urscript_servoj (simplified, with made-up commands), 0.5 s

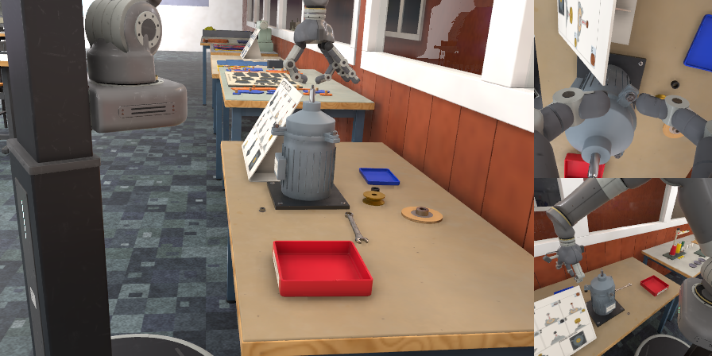R joints -26 34 -20 89 -6 69 5, 648 115 302, 1 0 -100, 93 -38 1, 24, tips 0 -24 158, 30 122 159, 0 23 160, -30 125 157. Torso joints 762. Base. Camera -317 -1035 488, 55 77 -31, 82 -57 4
servoj([-0.4457, 0.5967, -0.3544, 1.5541, -0.1013, 1.2055, 0.0838])
rq_move(215)
set_thumb([0.000, -0.024, 0.158])
set_index([0.030, 0.122, 0.159])
set_middle([0.000, 0.023, 0.160])
set_ring([-0.030, 0.125, 0.157])
set_torso([0.762])
set_base([0.000, 0.000, 0.0000])

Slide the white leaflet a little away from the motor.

servoj([-0.5108, 0.5832, -0.3790, 1.5864, -0.0890, 1.1922, 0.2404])
set_index([0.030, 0.125, 0.156])
set_base([0.000, 0.000, -0.0001])
